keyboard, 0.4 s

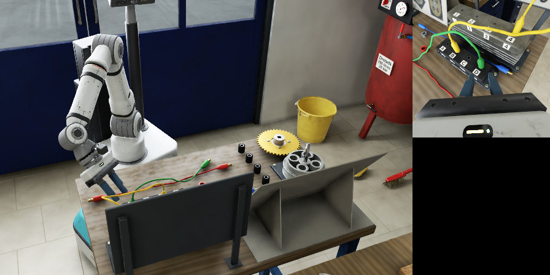R -242 942 989, 61 72 -33, -46 -1 -89, 31. Base. Camera 1030, 2 59 81, 100 -3 0

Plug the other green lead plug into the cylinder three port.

> d5 r18 w50 i6 e13 j8
